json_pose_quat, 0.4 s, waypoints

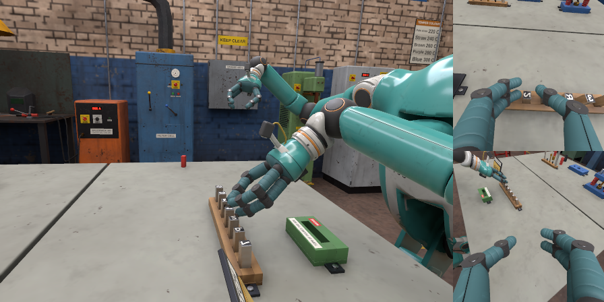R 384 -480 240, 53 57 -63, 77 -63 9, 39, tips 0 -29 145, 12 27 146, -12 27 146. L 581 -23 89, 76 -14 -63, -17 -98 1, 22, tips 0 20 145, 12 -19 147, -12 -19 147. Base. Camera 762 390 273, -35 -91 -21, -94 35 3
{"right": {"position": [0.384, -0.480, 0.240], "rotation": [0.146, -0.805, -0.407, -0.406], "gripper": 0.039, "thumb": [0.000, -0.029, 0.145], "index": [0.012, 0.027, 0.146], "middle": [-0.012, 0.027, 0.146]}, "left": {"position": [0.581, -0.023, 0.089], "rotation": [0.042, 0.900, -0.076, 0.427], "gripper": 0.022, "thumb": [0.000, 0.020, 0.145], "index": [0.012, -0.019, 0.147], "middle": [-0.012, -0.019, 0.147]}, "base": [0.000, 0.000, 0.000]}

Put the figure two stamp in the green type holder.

{"right": {"index": [0.012, 0.028, 0.146], "middle": [-0.012, 0.028, 0.146]}, "left": {"position": [0.581, -0.022, 0.048], "rotation": [0.039, 0.899, -0.079, 0.429]}}
